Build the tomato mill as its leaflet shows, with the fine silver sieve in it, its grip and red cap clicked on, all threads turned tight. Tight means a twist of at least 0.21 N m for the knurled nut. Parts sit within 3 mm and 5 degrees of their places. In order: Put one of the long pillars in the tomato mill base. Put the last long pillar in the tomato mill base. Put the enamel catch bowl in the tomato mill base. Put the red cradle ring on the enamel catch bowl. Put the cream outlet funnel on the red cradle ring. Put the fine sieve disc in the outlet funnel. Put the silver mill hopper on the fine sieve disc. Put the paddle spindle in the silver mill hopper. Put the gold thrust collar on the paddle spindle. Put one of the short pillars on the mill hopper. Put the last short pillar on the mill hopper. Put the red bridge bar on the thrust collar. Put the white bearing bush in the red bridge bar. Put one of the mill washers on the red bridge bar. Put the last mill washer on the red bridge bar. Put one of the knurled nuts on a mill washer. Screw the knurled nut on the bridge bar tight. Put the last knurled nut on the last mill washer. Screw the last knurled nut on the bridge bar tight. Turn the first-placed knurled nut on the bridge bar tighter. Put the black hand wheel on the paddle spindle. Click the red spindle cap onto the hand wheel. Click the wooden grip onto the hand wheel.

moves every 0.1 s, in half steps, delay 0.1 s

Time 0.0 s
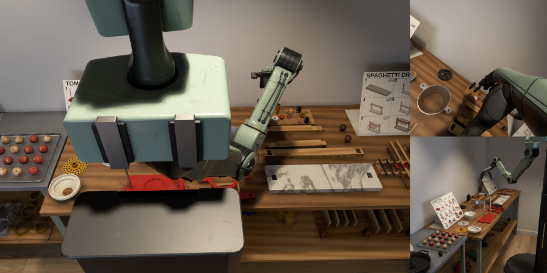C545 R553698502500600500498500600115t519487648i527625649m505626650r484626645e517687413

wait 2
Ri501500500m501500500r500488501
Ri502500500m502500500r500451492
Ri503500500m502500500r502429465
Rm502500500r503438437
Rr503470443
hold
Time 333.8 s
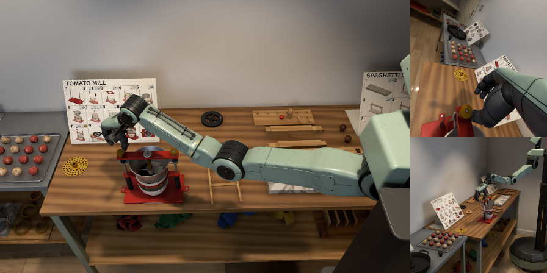C545 R414725465499600500423499564041t515528648i530588649m508588650r487549580e516692413

R490500466t504495501
R479500472t506497501
R470500484t507500500
R467500497t507504500
R468500511t505507499
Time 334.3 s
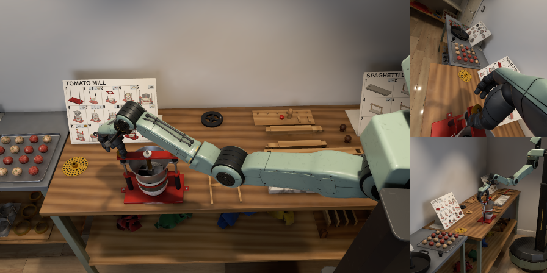C545 R410725459500600500423500564052t519517649i530588649m508588650r487549580e512686410

R473500524t503509499
R482498527t500509499
Rt497506499
hold
Rt496502500
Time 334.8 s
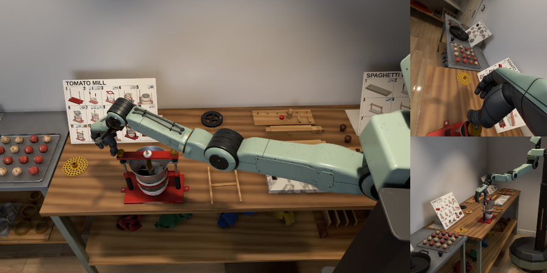C545 R405725463500600500423500564042t524526648i530588649m508588650r487549580e509675412

Rt495500500
R503502508t495499501
R506502522t495497501
R512500529t495496501
R523500524t495495500
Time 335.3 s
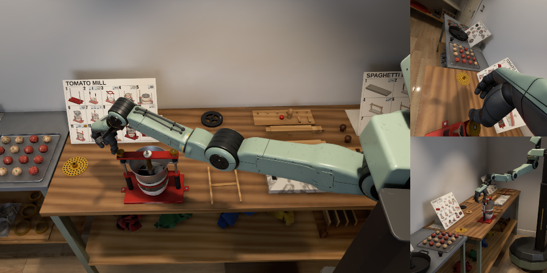C545 R405725465500600500424500565040t521529649i530588649m508588650r487549580e510674414

R532502513t495494500
R537502500t496493500
R534502486t498492500
R528502474t501492501
R515502467
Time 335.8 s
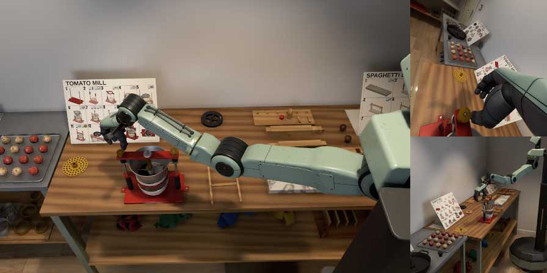C545 R414725466500600500424500564045t515523648i530588649m508588650r487549580e515690413

R503502465t503498501
R491500468t503500500
R479500477t503502500
R471498486t503503500
R468500500t503504500
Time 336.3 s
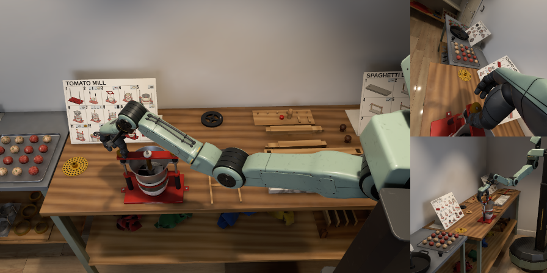C545 R412725459500600500423500564050t518519649i530588649m508588650r487549580e513690410

R467498513t503506499
R473498524t501508499
R485500533t499509499
R498500536t497508499
R512498535t496506499
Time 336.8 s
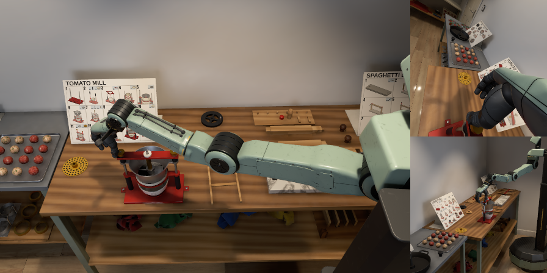C545 R405725463501600500423501564044t524525649i530588649m508588650r487549580e509674413

R525500529t494503499
R533504515t495499500
R534502501t497497500
R533502487t498495501
R528502474t499494501
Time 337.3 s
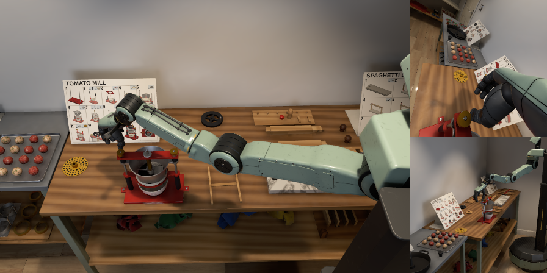C545 R412725468499600500424499564037t518531647i530588649m508588650r487549580e514687414

R518504466t501492502
R504502463t503491502
R488502465
R477500471t506496501
R470498484t506500500
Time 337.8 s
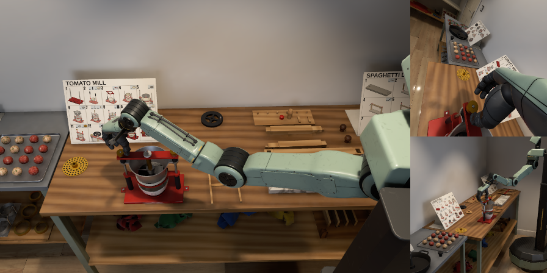C545 R413725460500600500423500564049t516520649i530588649m508588650r487549580e514692410

R466500499t505503500
R469500513t503504499
R475498524t501506499
R485498531t499505499
R499498534t497505499
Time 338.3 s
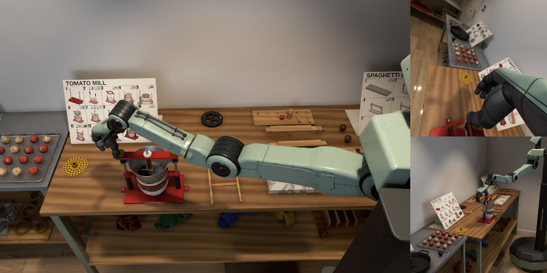C545 R405725461501600500423501564047t525522649i530588649m508588650r487549580e509675412

R512500535t495504500
R524502527t494501500
R533504515t493499500
R538504502t493495500
R537504489t493492501
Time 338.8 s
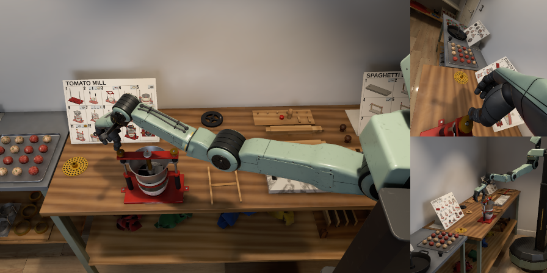C545 R409724468500600500424500565037t521532648i530588649m508588650r487549580e513683415

R531504476t496490501
R520504467t499489502
R504502463t502492501
R492502467t503495501
R480502475t504499500
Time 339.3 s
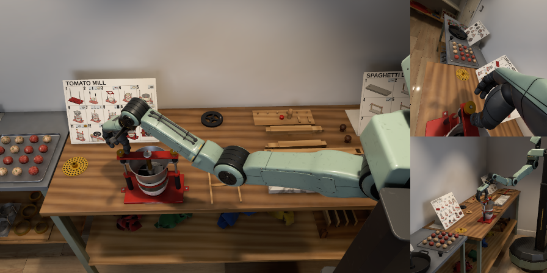C545 R415725462499600500423499564047t515521649i530588649m508588650r487549580e516693412

R471500486t504501500
R470500501t503503500
R469498513t503506500
R475498524t501507499
R485498533t499509499
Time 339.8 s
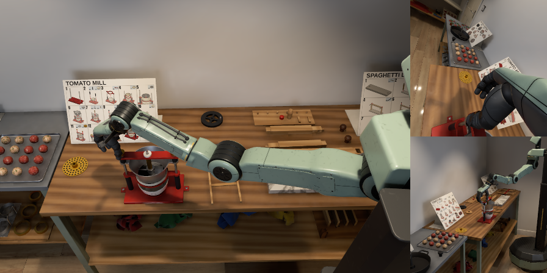C545 R406725460501600500423501564051t522517649i530588649m508588650r487549580e510679411

R498500536t497509499
R513500538t495508499
R526500532t493505499
R534502518t493500500
R534502501t495497500
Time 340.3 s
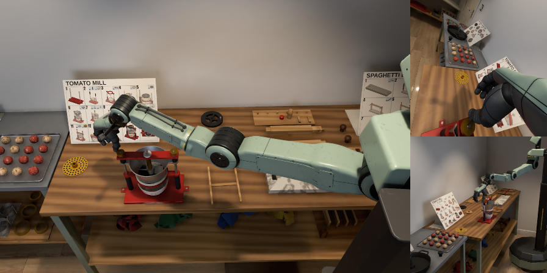C545 R408725468500600500424500564038t520531648i530588649m508588650r487549580e512680415

R531502487t499496501
R528502474t501494501
R517502468t503494501
R503502465t504494501
R491500464t506494501
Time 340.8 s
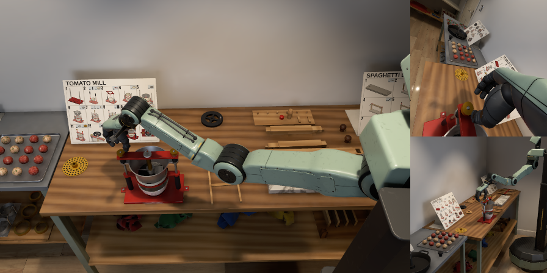C545 R415725464499600500423499564042t515527648i530588649m508588650r487549580e516693412

R476500469t507496501
R472500478t507500500
Rt505504500
R497500501t500504500
Rt498503500
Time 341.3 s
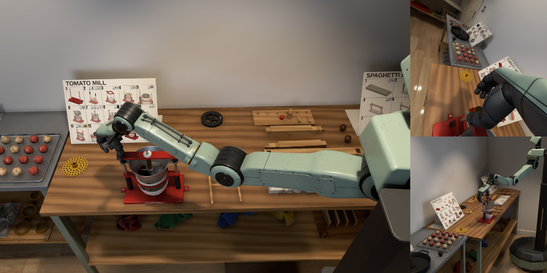C545 R410725458500600500423500564047t522522649i530588649m508588650r487549580e513690410

hold
R495500502t497503499
R482500508t497503499
R472498515t497504499
R472498526t497507499
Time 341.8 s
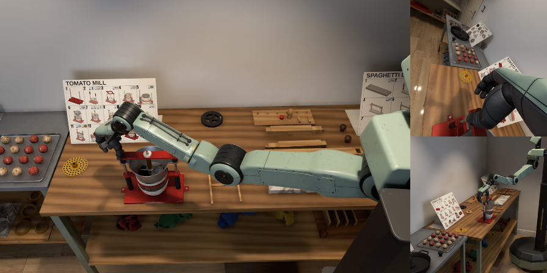C545 R408725459500600500423500564050t520519649i530588649m508588650r487549580e511683410

R482498534t497510499
R498498538t496511499
R512500539t494510499
R528500533t492506499
R533502515t496500500
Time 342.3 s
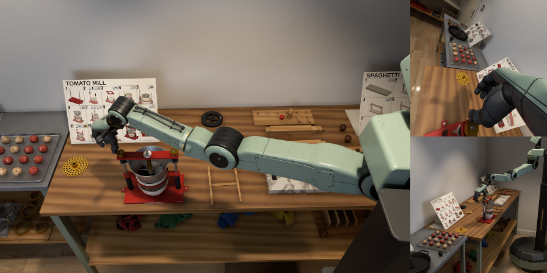C545 R407725467500600500424500565039t518530648i530588649m508588650r487549580e511677415

R532500500t501496500
R529500486t503495501
R525502476t503495501
R520502467t503493501
R512502460t504491501
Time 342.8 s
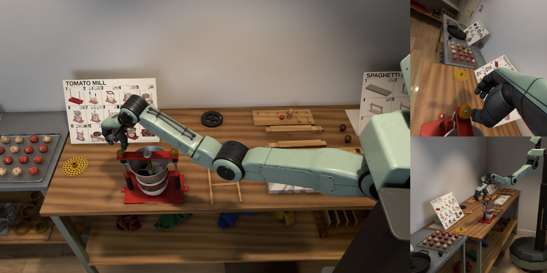C545 R415725465499600500423499564039t516530648i530588649m508588650r487549580e516693413

R504500463t505494501
R502500473
R503502486501488498500t500501500
R502502494500460500500
R501500496498436499500
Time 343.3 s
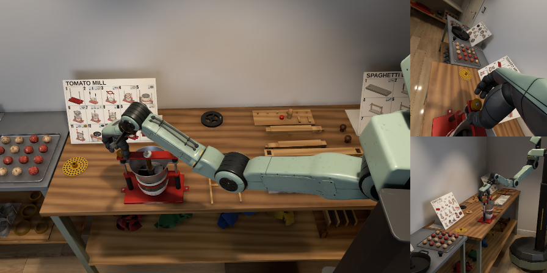C545 R416725458500600501418500558046t521522649i530588649m508588650r487549580e518697411

R503500499498428499500
R502500501497428501500
R500502500497438501500
R500500500499454502500
R502498501499462502500
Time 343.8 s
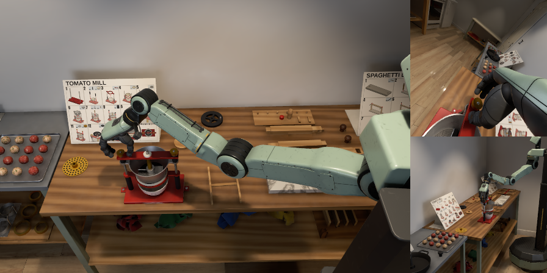C545 R416726457500600501400500499045t520524649i530588649m508588650r487549580e518688421

R502500501498462499500
R501500503498470499500t499501500
R499500502499484502500
R500500500500492500500
R501500498
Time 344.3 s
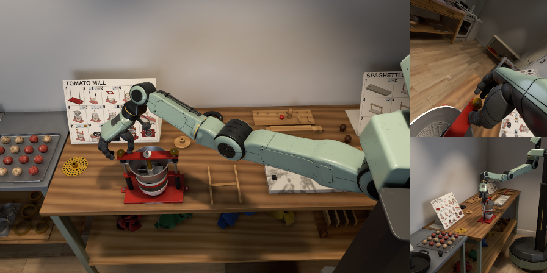C545 R416726458500600500404500473044t520524649i530588649m508588650r487549580e516676425

hold
hold
Rt500501500m500499500
Rt500505500i501497500m500495500
hold
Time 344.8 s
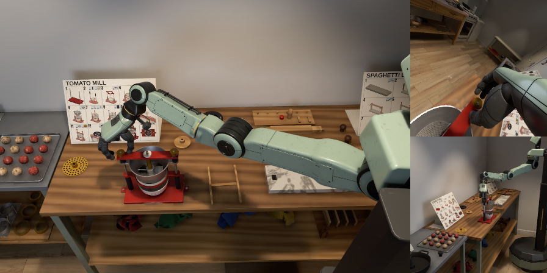C545 R416726458500600500404501472044t519525649i530588649m508587650r487549580e516675425

Ri500497500m500495500
Rt500504500i500497500m500495500
Rt500504500i500497500m500495500
Rt500504500i500497500m500495500
Rt500504500i500497500m500495500
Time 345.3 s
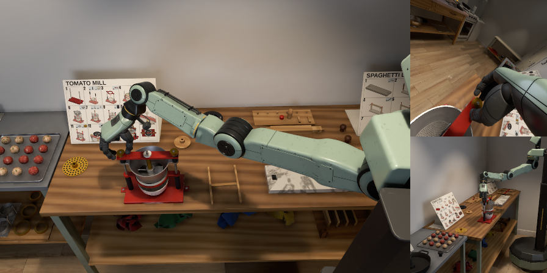C545 R416726458500600500404501472030t519532649i531582649m508578650r487549580e516676425

Rt500501500i500497500m500495500
Rt500499500i500497501m500495500
Rt500499500i500497501m500499500
Ri500496501m500501500
Ri500494500
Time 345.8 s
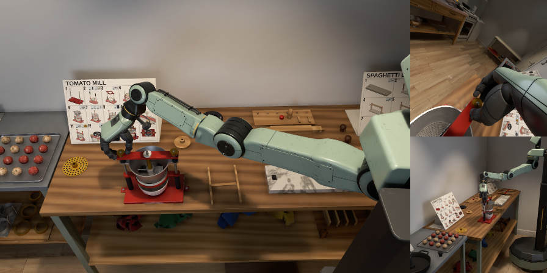C545 R416726457500600500404501472026t519531649i531578651m508575650r487549580e516675425

Ri500493500
Ri500493500
Rt501507499i499496499m500497499
Rt502521495i498490496m499490496r500500497
Rt503533489i497485493m499485493r500500496
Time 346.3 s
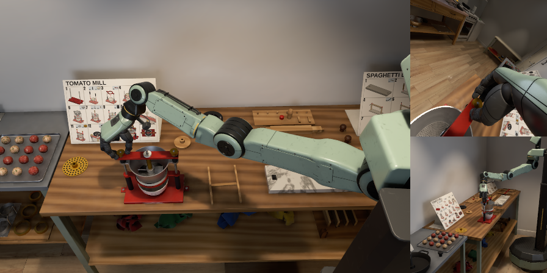C545 R416726457500600500404501472022t519533649i531573651m508574650r487549579e516675425

R502500501499502502500i497484493
R500500500499514502500t503526491i497484494m499488495r500500497
R500500500500528500500t503527491i497482494m499487495r500500497
R500500500500538500500t504531489i497481493m499485494r500500497
R499500502500550500500t505534487i497481493m499483492r500500497
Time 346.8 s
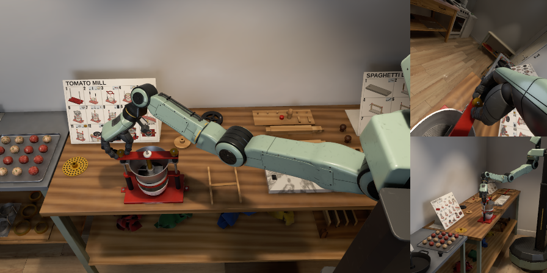C545 R416726457500600500400500491019t517534648i531572650m508574650r487549574e518686422

R499500502500562500500t506531489i497484494m500484493r500501497
R499500502502568501500t507533488i497483494m500483493r500501497
R499500502503568499500t507536486i497482493m499482492r500501497
R500500500501560498500r500501497
R502500501500534500500t508536486m498481491
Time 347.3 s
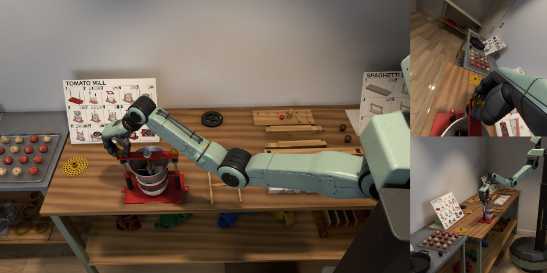C545 R416726457500600500413500549019t516535648i532571650m507575650r487550569e518697412

R501498503
Rr500501499
hold
R502500501501506498500
R501500503500526500500
